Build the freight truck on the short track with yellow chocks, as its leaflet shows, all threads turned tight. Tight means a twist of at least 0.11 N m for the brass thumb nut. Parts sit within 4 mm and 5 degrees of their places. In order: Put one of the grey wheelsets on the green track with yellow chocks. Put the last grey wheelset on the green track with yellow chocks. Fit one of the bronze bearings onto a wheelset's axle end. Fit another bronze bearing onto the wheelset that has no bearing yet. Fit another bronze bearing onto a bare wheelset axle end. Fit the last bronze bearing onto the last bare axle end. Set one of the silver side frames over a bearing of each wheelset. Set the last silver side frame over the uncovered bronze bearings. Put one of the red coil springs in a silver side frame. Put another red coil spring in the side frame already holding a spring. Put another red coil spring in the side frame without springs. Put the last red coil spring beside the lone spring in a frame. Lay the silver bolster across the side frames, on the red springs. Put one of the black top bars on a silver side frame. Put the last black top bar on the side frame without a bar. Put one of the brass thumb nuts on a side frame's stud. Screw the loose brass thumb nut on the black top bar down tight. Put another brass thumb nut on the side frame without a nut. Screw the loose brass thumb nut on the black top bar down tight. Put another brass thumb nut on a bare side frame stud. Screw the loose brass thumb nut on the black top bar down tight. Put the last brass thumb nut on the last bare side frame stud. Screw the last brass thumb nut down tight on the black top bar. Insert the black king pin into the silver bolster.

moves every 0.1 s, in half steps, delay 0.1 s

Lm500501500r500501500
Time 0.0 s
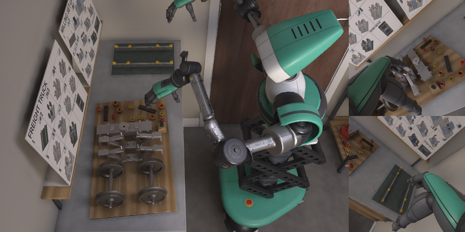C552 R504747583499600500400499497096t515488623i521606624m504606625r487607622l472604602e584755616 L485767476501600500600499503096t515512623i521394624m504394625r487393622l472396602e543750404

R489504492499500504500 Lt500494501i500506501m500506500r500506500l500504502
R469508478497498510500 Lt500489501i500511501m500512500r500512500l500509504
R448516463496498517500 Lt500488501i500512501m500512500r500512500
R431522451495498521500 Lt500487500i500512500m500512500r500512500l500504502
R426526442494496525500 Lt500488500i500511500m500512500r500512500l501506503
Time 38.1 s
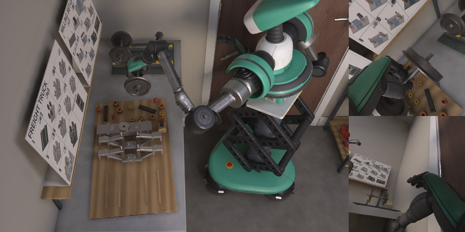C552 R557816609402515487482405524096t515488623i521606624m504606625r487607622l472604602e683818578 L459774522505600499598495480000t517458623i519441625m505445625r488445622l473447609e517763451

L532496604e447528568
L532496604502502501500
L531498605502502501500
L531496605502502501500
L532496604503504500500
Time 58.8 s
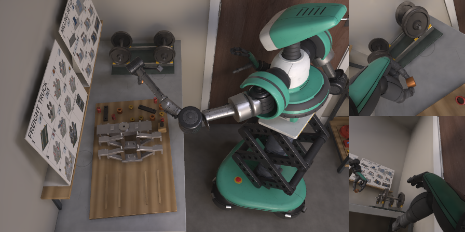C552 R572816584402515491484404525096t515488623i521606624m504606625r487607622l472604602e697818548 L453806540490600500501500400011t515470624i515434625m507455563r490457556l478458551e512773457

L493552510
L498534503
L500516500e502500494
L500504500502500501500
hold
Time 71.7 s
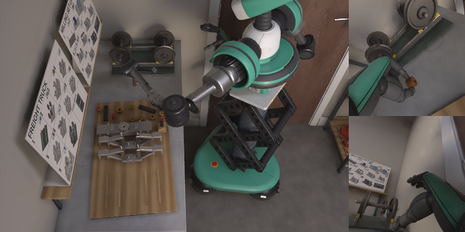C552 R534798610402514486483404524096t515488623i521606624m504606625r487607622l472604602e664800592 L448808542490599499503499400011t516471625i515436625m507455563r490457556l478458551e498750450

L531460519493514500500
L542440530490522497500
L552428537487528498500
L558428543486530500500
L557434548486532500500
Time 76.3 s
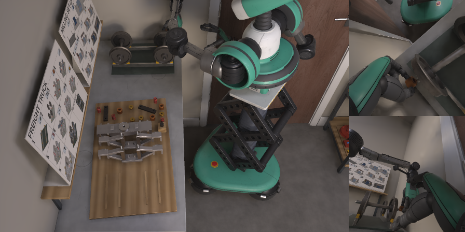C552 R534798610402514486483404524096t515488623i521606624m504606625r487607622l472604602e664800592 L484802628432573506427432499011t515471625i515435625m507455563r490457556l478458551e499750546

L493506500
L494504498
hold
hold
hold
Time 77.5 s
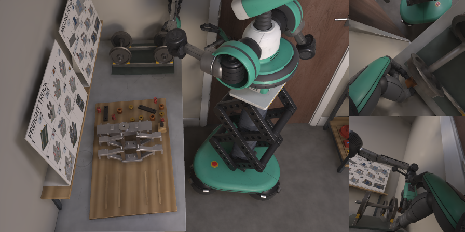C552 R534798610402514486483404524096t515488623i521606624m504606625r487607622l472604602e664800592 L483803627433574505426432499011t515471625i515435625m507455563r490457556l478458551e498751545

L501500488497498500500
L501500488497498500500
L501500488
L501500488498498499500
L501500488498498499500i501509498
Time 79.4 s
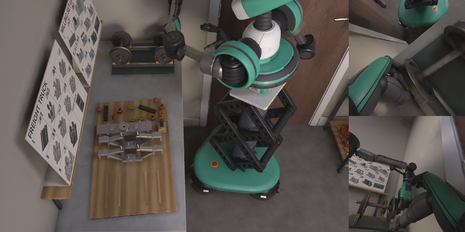C552 R534798610402514486483404524096t515488623i521606624m504606625r487607622l472604602e664800592 L483803622432574501426432499021t515478625i515428625m507456568r490459560l478459554e496751542

Lm499501505r500502503
L501498498r500501503l500500502
L510486500m500500502
L522468503r500500502e500480503
L528454502r500500502
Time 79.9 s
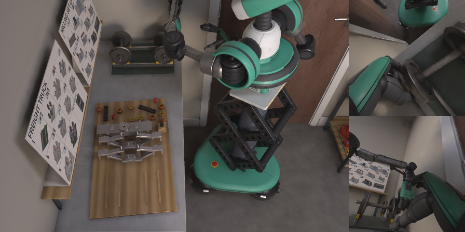C552 R534798610402514486483404524096t515488623i521606624m504606625r487607622l472604602e664800592 L485801622432574501426432499022t515479625i515427626m506457573r490461564l478460558e496749543

L527444497501502498500r500499501l501501501
L517430483r500499501
L505418465504502498500
L486436441511492495500
L467466418515480493500
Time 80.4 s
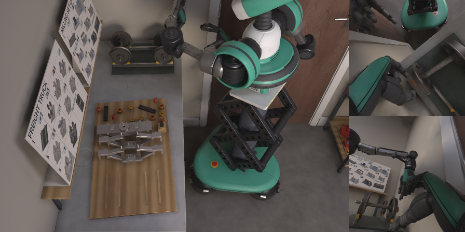C552 R534798610402514486483404524096t515488623i521606624m504606625r487607622l472604602e664800592 L489783617433574504426433498022t515479625i515427626m506456574r490460566l479461559e490743535

L457488406517474493500e450510391
L454494402517472493500e458510382
L456498403519472491500
L456498403519472491500
L455498404517472490500
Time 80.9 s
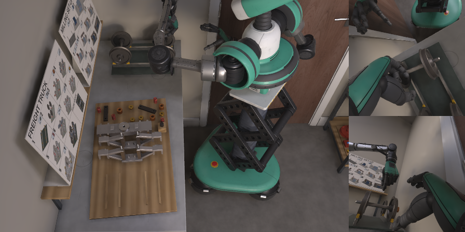C552 R534798610402514486483404524096t515488623i521606624m504606625r487607622l472604602e664800592 L479780594438578502425440472022t515479625i515427626m506456574r490460566l479461559e481746510

L455500404517472490500
L452502405517472493500
L452502405519472491500e526498381
L454504406519472491500
L454504406519472491500
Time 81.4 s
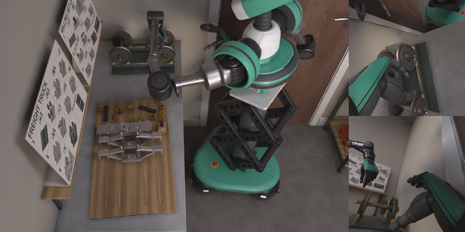C552 R534798610402514486483404524096t515488623i521606624m504606625r487607622l472604602e664800592 L465780565445583501433456440022t515479625i515427626m506456574r490460566l479461559e485749471

L454504406517474490500
L452504405518474488500
L451508407520474489500
L451510407519474491500
L453518408517474493500
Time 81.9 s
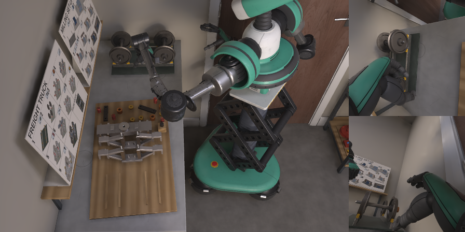C552 R534798610402514486483404524096t515488623i521606624m504606625r487607622l472604602e664800592 L453783540453588503447475419022t515479625i515427626m506456574r490460566l479461559e501744446

L452526412517474493500
L451538417516476492500
L452546419516478492500
L454554423515478493500
L456560427513478495500
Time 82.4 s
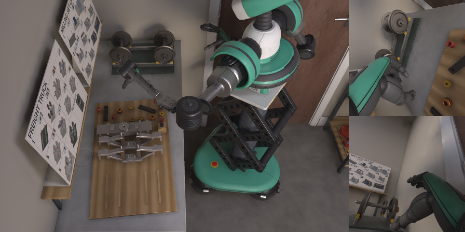C552 R534798610402514486483404524096t515488623i521606624m504606625r487607622l472604602e664800592 L439792516459591507467492406022t515479625i515428626m506456574r490460566l479461559e512738437

L466560441511482495500
L476558458508488496500
L486548478504494498500
L493536493
L498520499
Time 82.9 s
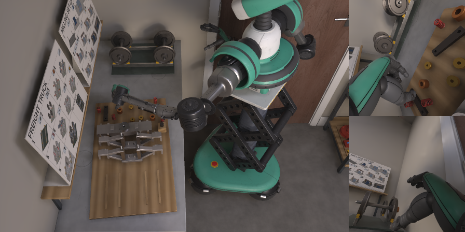C552 R534798610402514486483404524096t515488623i521606624m504606625r487607622l472604602e664800592 L432806505461592510479501402022t515479625i515427626m506456574r490460566l479461559e512739437

hold
hold
L502514501
L502530501
L502534501
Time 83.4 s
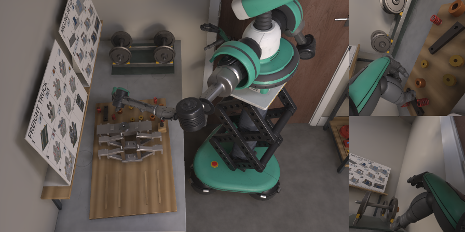C552 R534798610402514486483404524096t515488623i521606624m504606625r487607622l472604602e664800592 L432810505461592509479501402022t515479625i515428626m506456574r490460566l479461559e511739437

L500530500
L500522500
L500514500
L500508500
hold
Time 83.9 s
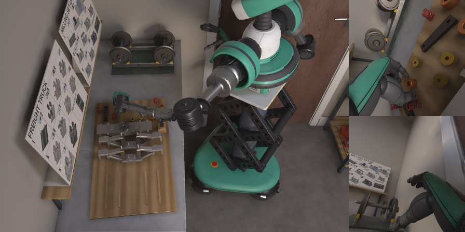C552 R534798610402514486483404524096t515488623i521606624m504606625r487607622l472604602e664800592 L432817505461592509479501402022t515479625i515427626m506456574r490460566l479461559e509741439

hold
hold
Lt500494500i500505500
hold
Li500506500
Lt500495500i500506500
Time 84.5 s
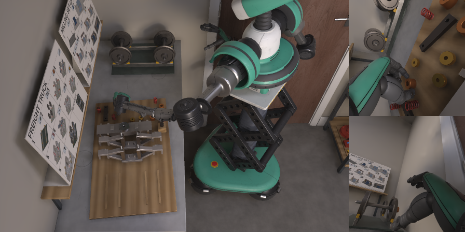C552 R534798610402514486483404524096t515488623i521606624m504606625r487607622l472604602e664800592 L432818505461592509479501402015t515474625i515431626m506456574r490460566l479461559e509741439

Lt500495500i500506500
Lt500500499i500504500
Lt500496498i500505498
Lt500491497i501509497m500500497r500500497l500500498
L500488500t501490498
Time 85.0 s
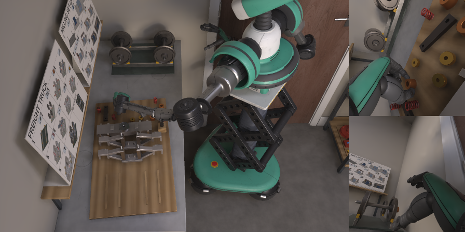C552 R534798610402514486483404524096t515488623i521606624m504606625r487607622l472604602e664800592 L432818505461592509479501402012t515473624i515436625m506456574r490460566l479461559e509741439

L503470500498498499500m500500497r500500497l501500497
L504456498497494493500m500500497r500500497
L505452496496490485500m500500497r500500497l501499498
L505460496495488479500m500500497r500500497l500500498
L505474496496484475500
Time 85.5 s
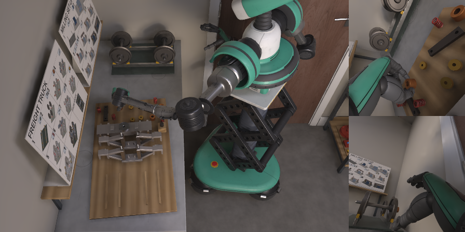C552 R534798610402514486483404524096t515488623i521606624m504606625r487607622l472604602e664800592 L434808504470595504485499401011t515472624i515436625m506456568r490460560l479460555e510739438

L506488499498484472500m500500497r500500497l500500498
L504496501499486470500
L504502501500486468500
L504506501500486468500m500500497r499499499l500499498
L503514500500488473500
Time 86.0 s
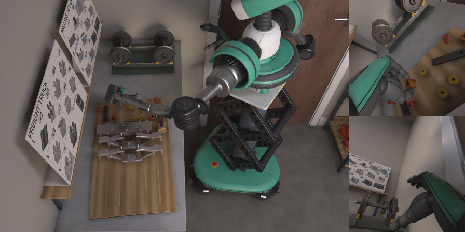C552 R534798610402514486483404524096t515488623i521606624m504606625r487607622l472604602e664800592 L436807504498600501499501400011t515472624i515436625m506456565r490460558l479460553e506743442

L503526500499492480500
L503532500498496489500t500491498m500499499r500499499l500499499
L500530500
L500520500
Lr500498499
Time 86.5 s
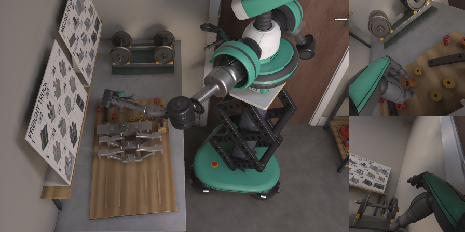C552 R534798610402514486483404524096t515488623i521606624m504606625r487607622l472604602e664800592 L437815504508600500503500400011t515472624i515436625m506455562r490459556l478459551e503746444

hold
hold
L499506502503498500500
L497514500502498497500
L493512500500500486500
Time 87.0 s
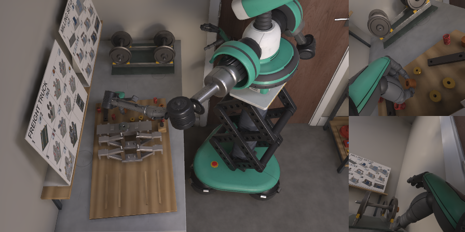C552 R534798610402514486483404524096t515488623i521606624m504606625r487607622l472604602e664800592 L437816504509600501504501400011t515472624i515436625m506455562r490457556l478459551e502747445

L488506499502500477500
L487504501500500483500
L487504501
L487504501e488500514
L486504500
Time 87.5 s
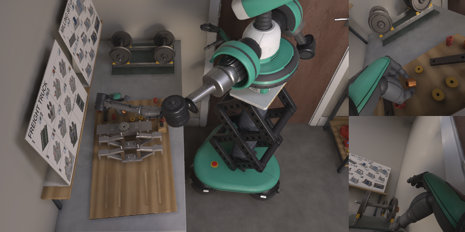C552 R534798610402514486483404524096t515488623i521606624m504606625r487607622l472604602e664800592 L434817504520598501504500400011t515472624i515436625m506455562r490457556l478459551e497751451

L488504499500500510500
L490504500501500520500
L493502500498500523500
L496504499498500523500
L498502499500500524500
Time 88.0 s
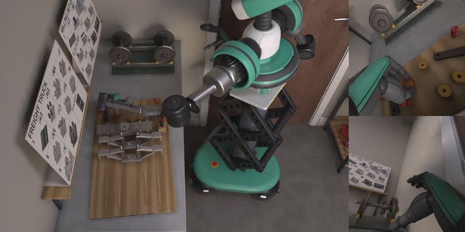C552 R534798610402514486483404524096t515488623i521606624m504606625r487607622l472604602e664800592 L431818504504600500504500400011t515472624i515436625m506455562r490457556l478459551e500749448

L502500501500500524500
L504502501499500522500
L504502501501500520500
L503500500500500514500
hold
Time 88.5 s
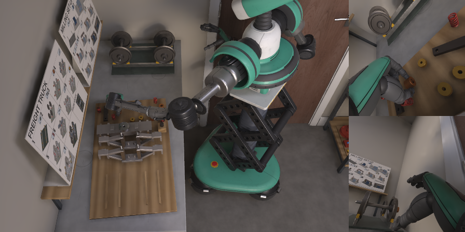C552 R534798610402514486483404524096t515488623i521606624m504606625r487607622l472604602e664800592 L431818504485599500504501400011t515472624i515436625m506455562r490457556l478459551e505744442

hold
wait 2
Lt501496499i501504499
Lt500501500i500501500
Li500499500
Lt500501500i500498500
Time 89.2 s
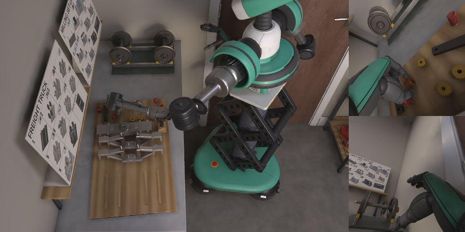C552 R534798610402514486483404524096t515488623i521606624m504606625r487607622l472604602e664800592 L431818504485599500504501400013t515473624i515435625m506455562r490457556l478459551e505744442

Lt500502500i500498500
Li500498500
Lt500502500i500498500
Lm500501504r500501502l500501502
Li500499500m500502507r500502506l501502505
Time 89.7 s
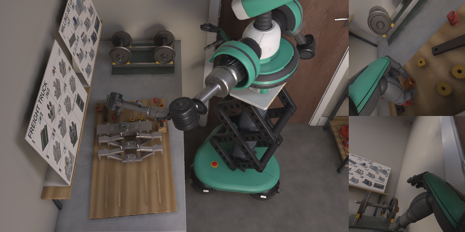C552 R534798610402514486483404524096t515488623i521606624m504606625r487607622l472604602e664800592 L430818504485599500504501400017t514475624i515432625m506455563r490457556l478459551e505744442

Li500499500m500502508r500501505l500501504
Lm500502504r500501503
Lm500501503r500500502l500500502
Lm500500502r500500502
Lt501495500i500505500m500498504r500501505l501501504
hold
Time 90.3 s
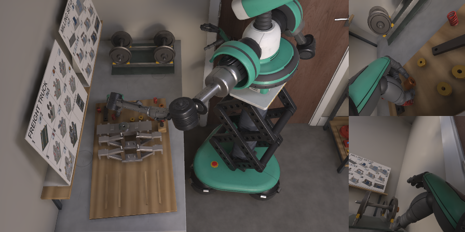C552 R534798610402514486483404524096t515488623i521606624m504606625r487607622l472604602e664800592 L430818504485599500504501400016t514476624i515431625m506458572r490459563l478460557e505744442

Li500505500
Lt500501500i500501500
Lt500496499i500505499m500500499r500500499
Lt501491498i501509498m500500497r500500497l500500498
L500488500t501490497i502510497l501500497
L500468500t501489497i502510497m500500497r500500497
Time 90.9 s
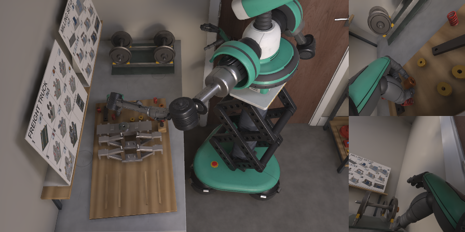C552 R534798610402514486483404524096t515488623i521606624m504606625r487607622l472604602e664800592 L431818504485599500504501400011t515472624i515435626m507456572r490460564l479461558e505744442

L500450500i501510497m500500497r500500497l501499497
L501442498m500500497r500500497
L500448500m500500497r500500497l500500498
L500460500m500500497r500500497l500500498
L500476500
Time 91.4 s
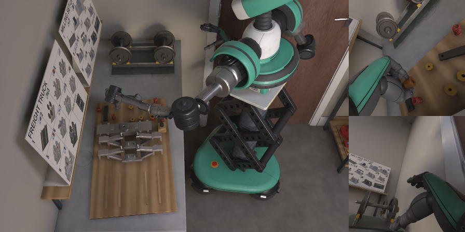C552 R534798610402514486483404524096t515488623i521606624m504606625r487607622l472604602e664800592 L431806504485599500503501400010t515471624i515436625m507456568r490460560l479460554e507742440

L500488500m500500497r500499498l500499498
hold
L500500500m500500497r499499498l500499498
hold
hold
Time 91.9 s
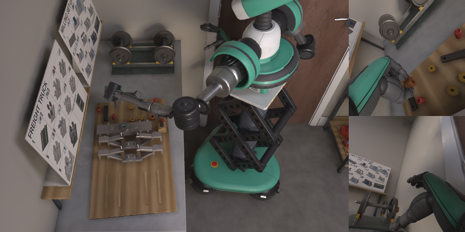C552 R534798610402514486483404524096t515488623i521606624m504606625r487607622l472604602e664800592 L430803503485599500504501400010t515471624i515436625m507456563r490459557l478459551e507741440

L500498500m500499499r500498499l500499499
R500506500e503504507 Le500506500
R500514500e504510512 L500496500e501512498
R500524500498500499500e502516514 Le501518498
R499528502e502522514 Le504524498
R499532502e501528513 Le504528498
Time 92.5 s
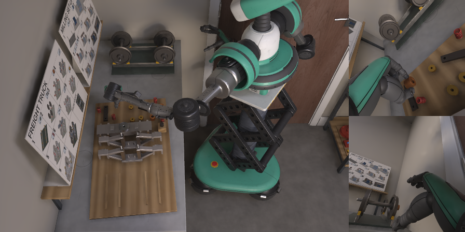C552 R534802610402515486482405524096t515488623i521606624m504606625r487607622l472604602e665803595 L430803503485599500504501400011t515471624i515436625m507455563r490458556l478458550e508745440

R500534500e502530511 Le503530500
R500534500e502528511 Le503530500
R500530500e500526510 L500498500e500526500
R502522501e501520508 Le500522500
R503514500e501514508 Le500516500
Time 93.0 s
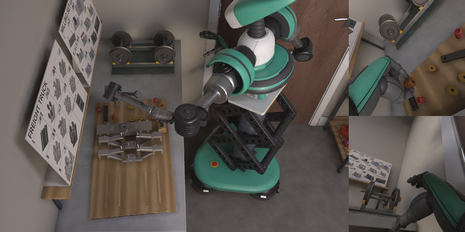C552 R534812610402515486482405524096t515488623i521606624m504606625r487607622l472604602e665810598 L430804504485599500503501400011t515471624i515436625m507455563r490458556l478458550e508753440

R501506498502500501500e501506508 L500500500
hold
R500498500
hold
hold
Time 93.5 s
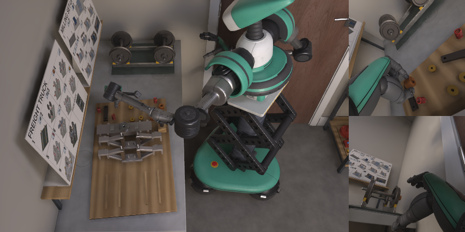C552 R534813610402514486483404524096t515488623i521606624m504606625r487607622l472604602e665811599 L430803504485599500503501400011t515471624i515436625m507455563r490458556l478458550e508753440

L501478516496506502500
L504456532491512506500
L506438553487520511500
L506432568484526513500t500490498
L506436575482526514500
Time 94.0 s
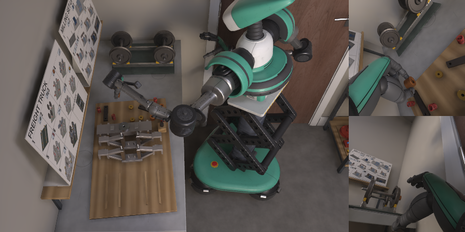C552 R534813610402514486483404524096t515488623i521606624m504606625r487607622l472604602e665811599 L431791514477597494489492401011t515471624i515436625m507455563r490458556l478458550e502756444

L505446579482526514500
L507458581481528516500
L507468581480528515500
L507478581480526515500e450504570
L504486581480526518500
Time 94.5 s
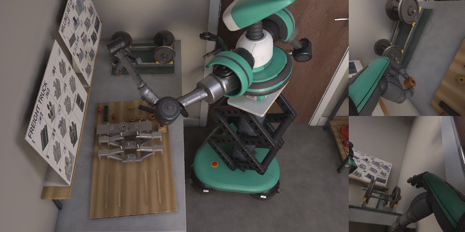C552 R534813610402515486483404524096t515488623i521606624m504606625r487607622l472604602e665811599 L432781535461591485467471410011t515471624i515436625m507455563r490458556l478458550e487761462

L504492581480528518500
L505496582480528518500
L505498582480526518500
L505498582480526518500
L505498582482526519500
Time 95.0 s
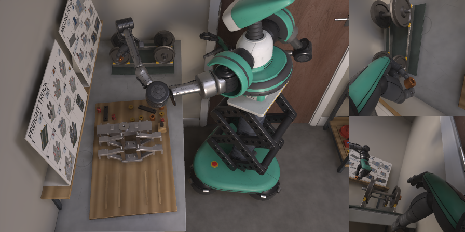C552 R534813610402515486482404524096t515488623i521606624m504606625r487607622l472604602e665811599 L433779558442579481453449428011t515471624i515436625m507455563r490458556l478458550e478760483

L504498584482526519500
L503500586482526519500
L502500587483528520500
L499500588483528520500
L498500589483526520500
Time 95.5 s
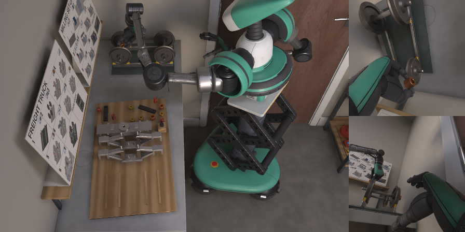C552 R534813610402515486482404524096t515488623i521606624m504606625r487607622l472604602e665811599 L432778582425564486449429452011t515471624i515436625m507455563r490458556l478458550e476758506

L498502589486526520500
L497502591486528520500
L497502591485528521500e523480575
L497502591485528521500
L498508586485528521500
